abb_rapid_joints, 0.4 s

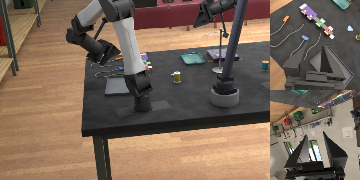R joints 14 6 113 -1 53 -12, 482 -93 163, 53 76 -37, -80 60 8, 46. L joints -28 15 108 57 43 88, 420 317 120, 34 -64 -69, -89 -45 -3, 44. Camera -1249 633 674, 89 -21 -40, -26 -96 -7
T_ROB_R: MoveAbsJ [14.5,5.6,113.4,-1.3,52.8,-12.5], vmax, fine, tool0;
T_ROB_R: g_MoveTo 46.0;
T_ROB_L: MoveAbsJ [-28.0,15.0,107.6,57.4,43.4,88.0], vmax, fine, tool0;
T_ROB_L: g_MoveTo 44.0;

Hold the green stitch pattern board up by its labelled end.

T_ROB_R: MoveAbsJ [20.7,15.7,101.5,6.5,46.4,-21.9], vmax, fine, tool0;
T_ROB_L: MoveAbsJ [-16.6,25.2,91.2,65.2,52.9,84.1], vmax, fine, tool0;
